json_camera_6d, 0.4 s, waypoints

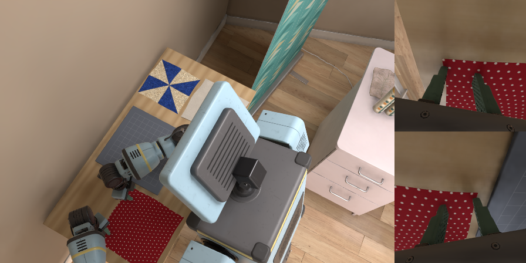R -275 254 1588, 21 44 87, 17 -90 41, 40. L -373 419 1511, 16 56 81, 61 -70 36, 40. Base. Camera 1594, 8 -40 -91
{"right": {"position": [-0.275, 0.254, 1.588], "rotation": [-0.964, -0.059, 0.260, 0.166, -0.896, 0.411], "gripper": 0.040}, "left": {"position": [-0.373, 0.419, 1.511], "rotation": [-0.775, -0.441, 0.453, 0.612, -0.704, 0.362], "gripper": 0.040}, "base": [0.000, 0.000, 0.000]}

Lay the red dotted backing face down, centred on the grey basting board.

{"right": {"position": [-0.275, 0.257, 1.596], "rotation": [-0.964, -0.060, 0.260, 0.166, -0.896, 0.411], "gripper": 0.040}, "left": {"position": [-0.372, 0.424, 1.520], "rotation": [-0.775, -0.440, 0.454, 0.612, -0.703, 0.362], "gripper": 0.040}, "base": [0.000, 0.000, 0.000]}
